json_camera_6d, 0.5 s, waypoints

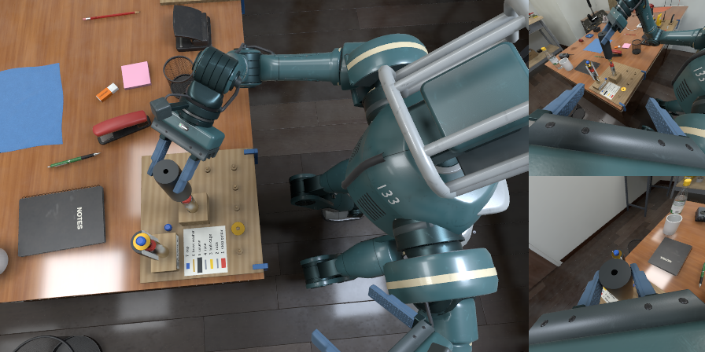R -174 2 677, -46 82 34, -83 -54 16, 48. L 122 200 541, -62 -41 67, 78 -36 51, 110. Base. Camera 952, 1 -31 -95
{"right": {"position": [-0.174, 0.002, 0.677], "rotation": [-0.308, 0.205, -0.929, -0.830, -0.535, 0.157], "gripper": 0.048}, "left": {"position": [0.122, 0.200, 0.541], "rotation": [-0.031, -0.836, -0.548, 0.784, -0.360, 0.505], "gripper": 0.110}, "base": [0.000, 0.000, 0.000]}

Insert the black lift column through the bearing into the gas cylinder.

{"right": {"position": [-0.175, 0.027, 0.755], "rotation": [-0.308, 0.205, -0.929, -0.830, -0.535, 0.157], "gripper": 0.039}, "left": {"position": [0.122, 0.200, 0.540], "rotation": [-0.031, -0.836, -0.548, 0.784, -0.360, 0.505], "gripper": 0.110}, "base": [0.000, 0.000, 0.000]}
